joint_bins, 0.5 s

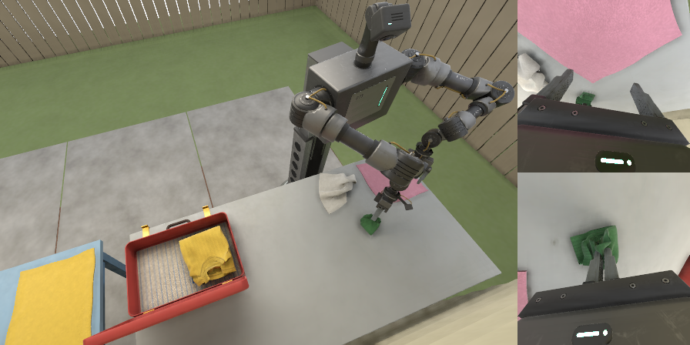R joints 84 -20 -131 85 -81 -5 -3, 436 -66 55, 18 -47 -87, 31 -81 50, 5. L joints 74 47 -105 135 -55 -32 100, 361 186 111, 16 -34 -93, 91 42 0, 104. Torso joints 799. Base. Camera 626 -744 1146, -51 26 -82, 49 87 -3

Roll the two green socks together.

130 131 134 133 132 127 128 9 128 128 128 128 128 128 128 241 128 128 128 128
